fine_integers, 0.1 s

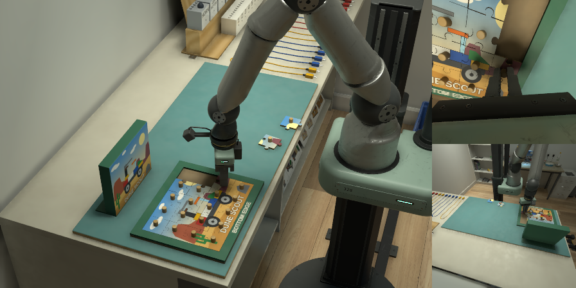R 184 -337 39, 0 0 -100, -93 -37 0, 11. Camera 1342 67 1115, -74 -27 -62, -34 94 -1
18421,-33693,3897,25953,-17660,-22,1061

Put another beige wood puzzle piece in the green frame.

18414,-33692,3929,25949,-17665,-21,2761
